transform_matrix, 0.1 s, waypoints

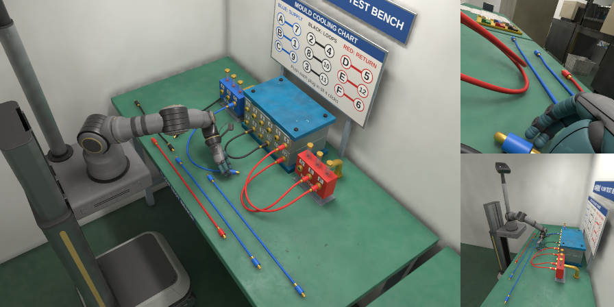R 465 -155 15, 31 -39 -87, -62 -77 13, 26, tips 13 20 104, 20 59 106, 5 59 105. Base. Camera -99 -1032 1190, 38 58 -72, 84 -55 0
matrix: 0.721 -0.621 0.306 0.465 -0.500 -0.773 -0.391 -0.155 0.480 0.129 -0.868 0.015; gripper: 0.026; thumb: 0.013 0.020 0.104; index: 0.020 0.059 0.106; middle: 0.005 0.059 0.105
base: 0.000 0.000 0.000

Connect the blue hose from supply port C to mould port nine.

matrix: 0.717 -0.619 0.320 0.465 -0.498 -0.776 -0.387 -0.156 0.488 0.118 -0.865 0.012; gripper: 0.027; thumb: 0.012 0.019 0.104; index: 0.019 0.059 0.106
base: 0.000 0.001 0.000
